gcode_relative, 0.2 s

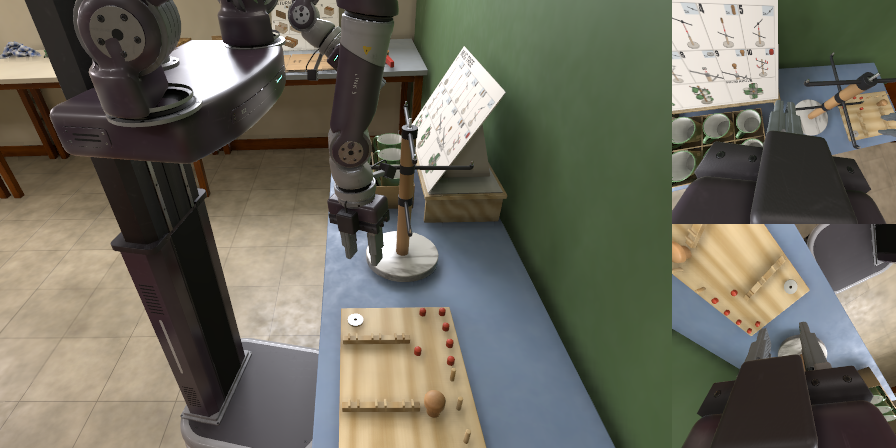R 342 -99 180, 9 2 -100, -94 33 -8, 43. L 311 286 369, 77 -9 -63, -11 -99 0, 4. Base. Camera 446 -699 686, -20 79 -58, 97 22 -4

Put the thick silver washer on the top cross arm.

T1 G91 G1 X-9.2 Y-8.8 Z-49.8 A-0.3 B2.6 C-7.1 S42.7
T2 G91 G1 X0.0 Y0.0 Z0.0 A0.0 B0.0 C0.0 S7.0
